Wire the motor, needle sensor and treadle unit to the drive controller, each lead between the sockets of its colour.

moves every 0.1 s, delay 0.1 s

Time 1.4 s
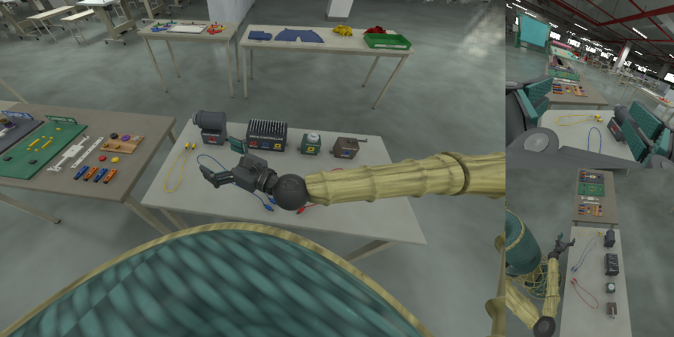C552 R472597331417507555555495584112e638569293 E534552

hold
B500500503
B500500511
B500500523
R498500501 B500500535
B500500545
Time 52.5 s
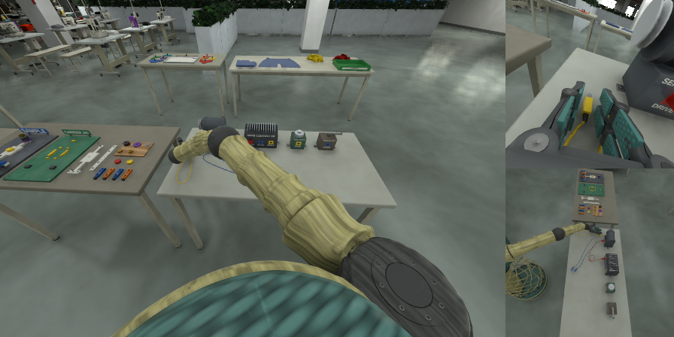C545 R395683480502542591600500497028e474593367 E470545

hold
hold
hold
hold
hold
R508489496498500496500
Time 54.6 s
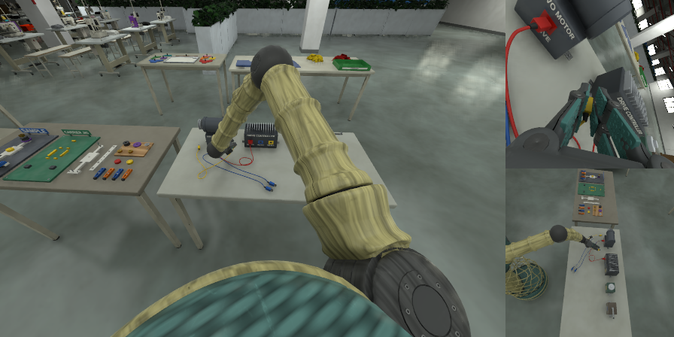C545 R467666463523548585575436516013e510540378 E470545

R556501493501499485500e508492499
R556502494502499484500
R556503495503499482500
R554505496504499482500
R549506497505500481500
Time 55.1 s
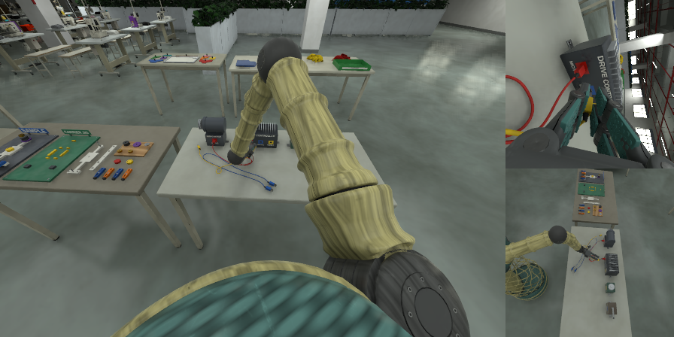C545 R497666460533536587552416515013e515536377 E470545

R544507499505501481500
R537507502504501481500
R532509503504502481500e480526502
R525509504505503481500
R518510506504503482500
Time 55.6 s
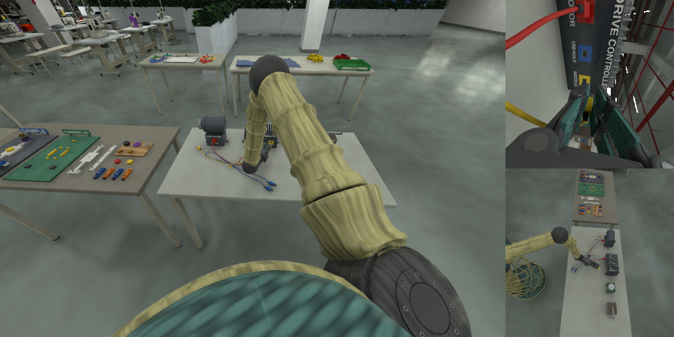C545 R519671461543516589520402507013e509545379 E470545

R512510507503503485500
R507509507502502490500
R503505504501501495500
R500501501
hold
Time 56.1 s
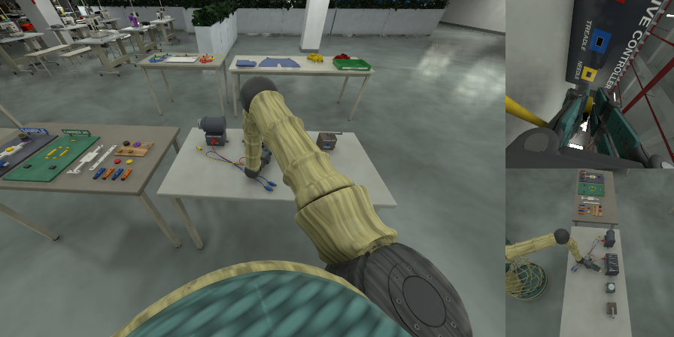C545 R524676464548503588500400503013e502559379 E470545

hold
hold
R496504509
R492507518
R491507520
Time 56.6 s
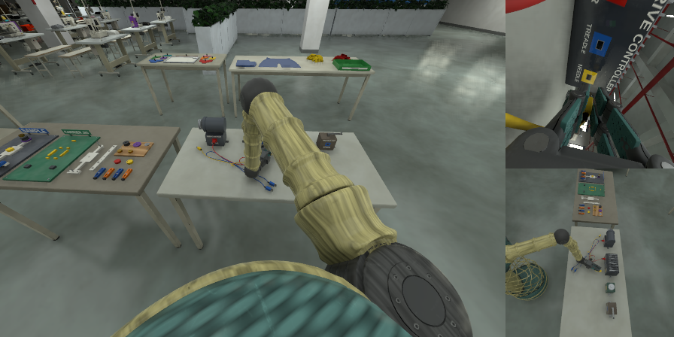C545 R522677468548503587500400503013e502562380 E470545

R494505516500500501500
R497502511
R499500508
R500500506
R501500505
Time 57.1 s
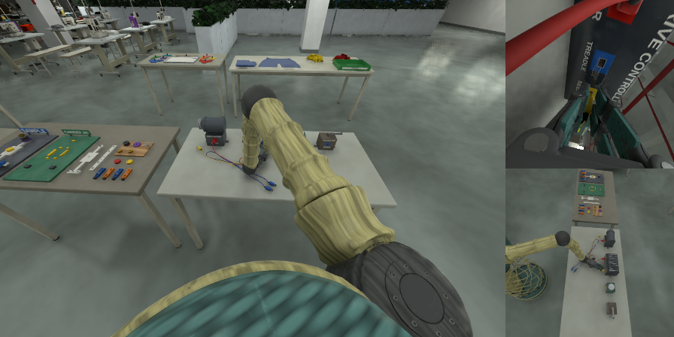C545 R520678474549503587501400503013e502565380 E470545

R501499505
R501500506
hold
hold
hold
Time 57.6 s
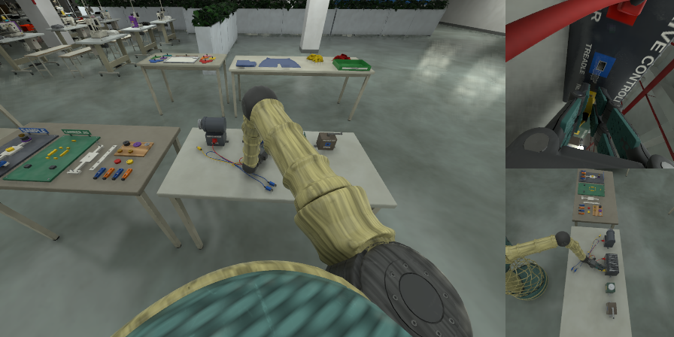C545 R521678476549503587501400503013e503566381 E470545

R501500506
R501500511
R502500514
R502500515
R502499513
R502499512
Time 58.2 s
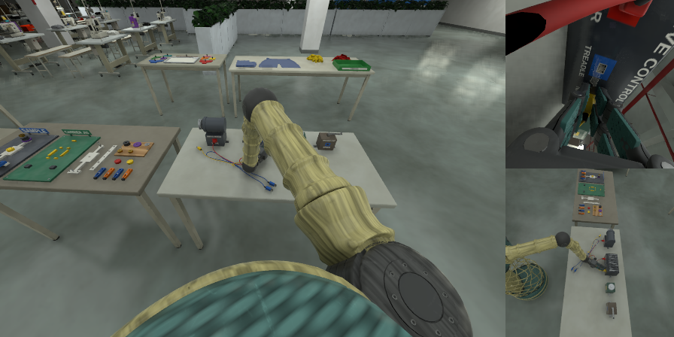C545 R521679479550503587501400503013e503568382 E470545

R502499507
R501499502
R501499500
R501499499
R500499499
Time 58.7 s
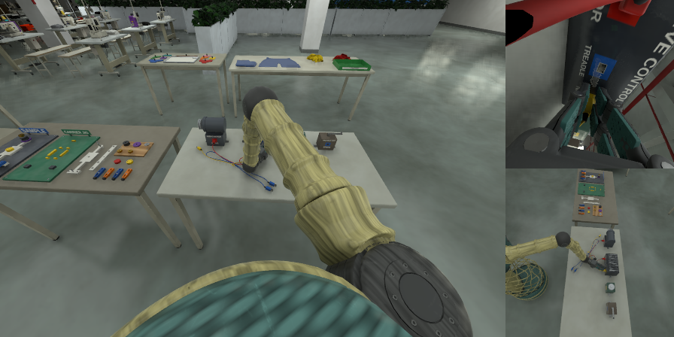C545 R521678477548503587501400503013e503566381 E470545

hold
hold
R500499499501500499515
hold
hold
hold
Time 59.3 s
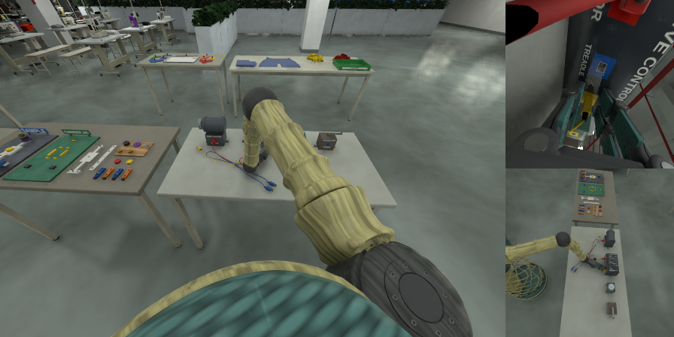C545 R521678477548502588500400502028e503567381 E470545

R498500496
R494499491e493496497
R490496486e490493496
R489493482e491490496
R489485482e493480495
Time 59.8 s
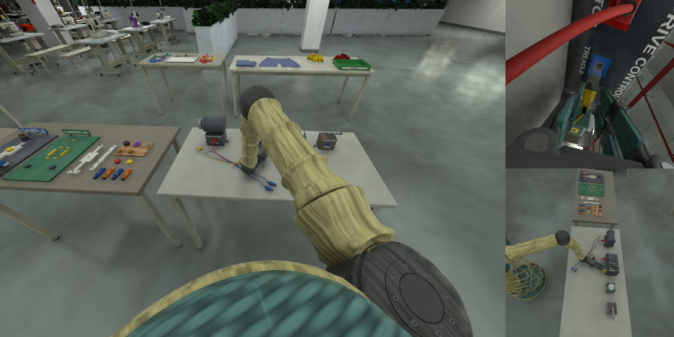C545 R518678473548502588500400502028e501565380 E470545

R492473485e495470494
R495471490
R498484495500501500500
hold
hold
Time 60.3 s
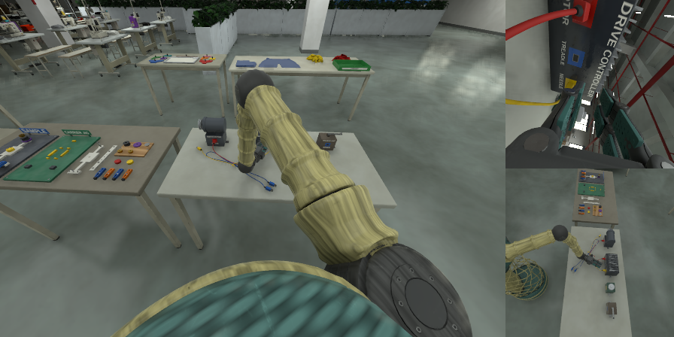C545 R515668467549503587501400503028e499554378 E470545

hold
hold
hold
R500499499
hold
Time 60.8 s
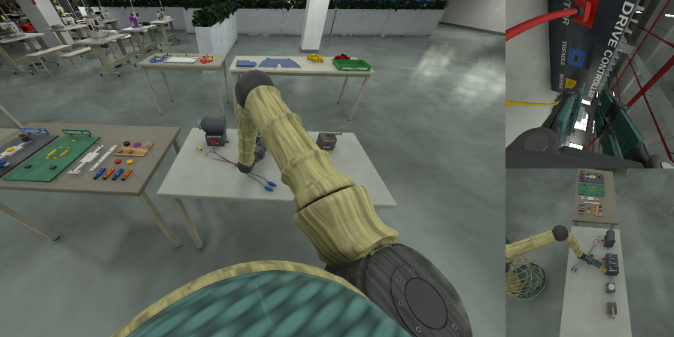C545 R515668467549502587500400502028e499554378 E470545

hold
R493498498499497505500
R484497496498493511503
R478496496497491514500
R475496496496490515500
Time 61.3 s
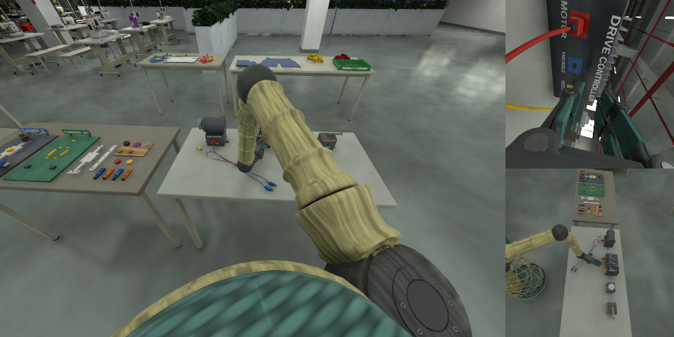C545 R510667466541511591513401506031e502548377 E470545

R471497496495490516500
R469497497494490516500
R467497498493490516500
R464498498493490516500
R462498499493491516503e516486499
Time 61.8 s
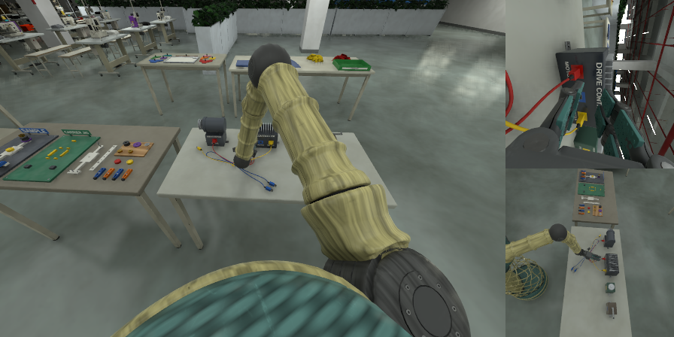C545 R494666465520528594537409519031e509539377 E470545

R459498499492491515500
R456498500491490515500
R455499501491490516500
R453500503491491516500
R450500504491491516503e514505505
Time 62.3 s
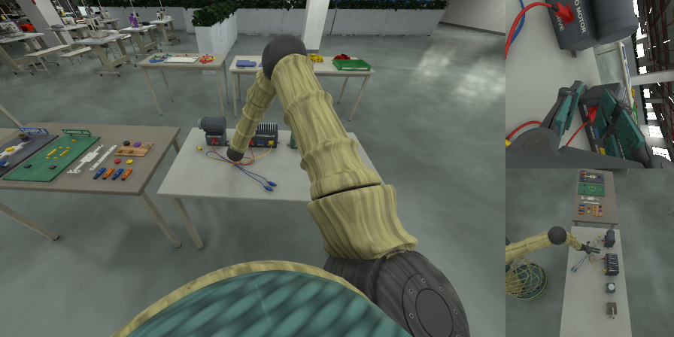C545 R472665465495544590556427539034e518534378 E470545

R447501504492491516500
R446501505492491516500
R447503506492491516500
R448504508492491516500
R449506509492491517500
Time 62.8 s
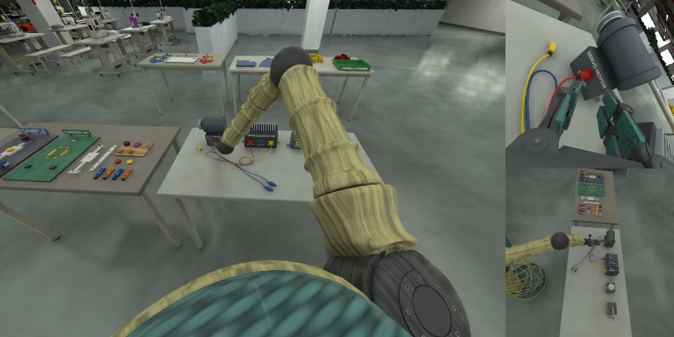C545 R443666468468551579566453558037e524541381 E470545

R453506509493491517500
R457507509493491517500
R462508510493491517500
R467509512493490517500
R472510512493491516500
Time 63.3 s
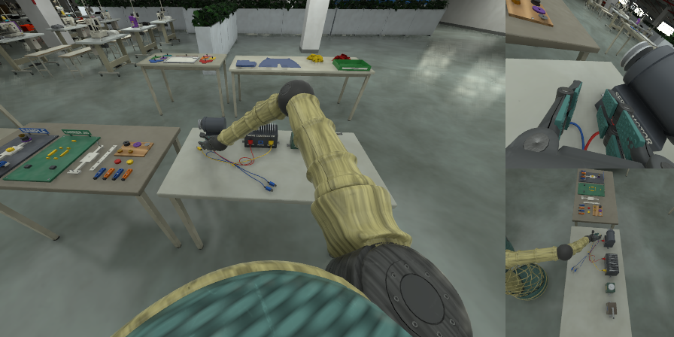C545 R419670472441548565566482573037e532564386 E470545

R481510511494493513500e520561500
R488509509495494509500
R494505505498497505500
hold
hold
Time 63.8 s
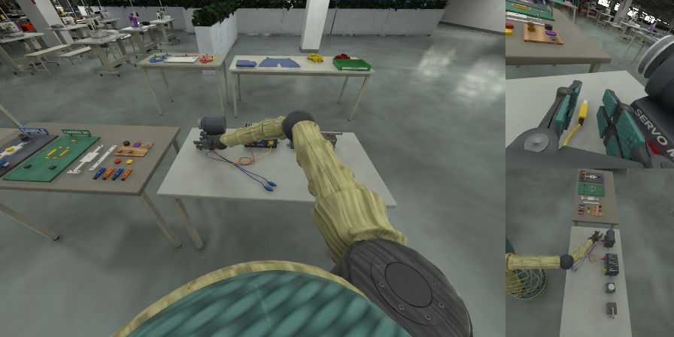C545 R411674477428543555560500580037e539590387 E470545

hold
hold
hold
R499500500
hold
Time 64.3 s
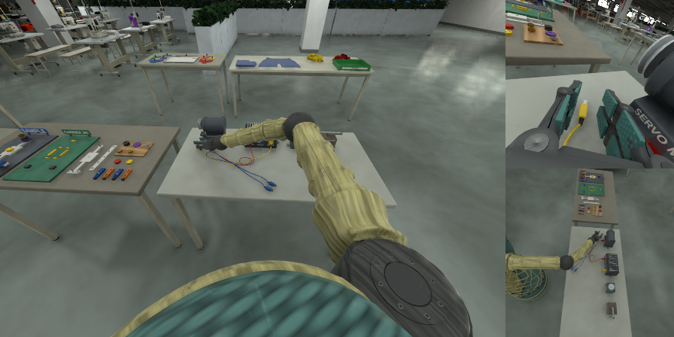C545 R412674477428542555560500580037e540591387 E470545

R499501499
hold
hold
hold
R496506502500499500491
R493513504
